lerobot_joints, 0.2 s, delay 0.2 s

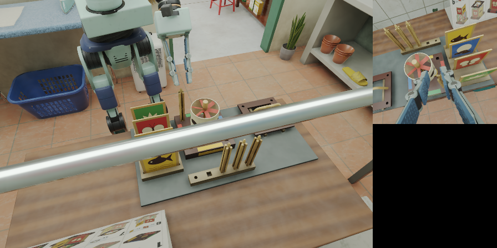R joints -76 34 -56 136 -11 -9 -125, 500 115 1018, 63 -11 -77, -18 -98 0, 26. Torso joints 442. Camera 978 -85 1434, -58 26 -77, 42 91 -1
{"j1.pos": -76.3, "j2.pos": 33.8, "j3.pos": -56.3, "j4.pos": 136.3, "j5.pos": -11.3, "j6.pos": -8.5, "j7.pos": -125.1, "grip.pos": 19, "t1.pos": 441.8}

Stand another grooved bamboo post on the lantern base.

{"j1.pos": -67.5, "j2.pos": 35.1, "j3.pos": -48.7, "j4.pos": 122.1, "j5.pos": -13.8, "j6.pos": 0.5, "j7.pos": -124.3, "grip.pos": 19, "t1.pos": 441.7}
